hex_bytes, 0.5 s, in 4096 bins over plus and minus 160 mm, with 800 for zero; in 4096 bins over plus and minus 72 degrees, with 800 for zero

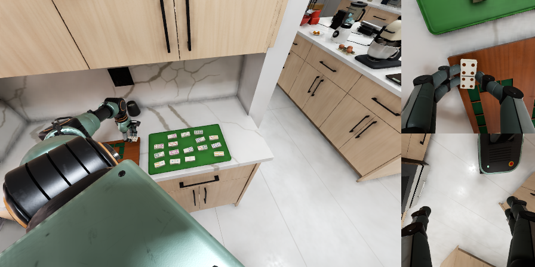R 319 666 -115, 7 100 -6, -73 9 68, 126, tips 0 -75 146, 12 74 147, -12 74 147. L -392 715 580, -1 100 0, -8 0 -100, 23, tips 0 20 146, 12 -20 147, -12 -20 146. Base. Head 40 50. Camera 783, 0 76 65, 100 0 0

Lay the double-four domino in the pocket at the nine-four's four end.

7FE8367F08068018000008008008008008008008008008007E07D58287FC803800EFB80080080080080080080080080085DC6697E800800
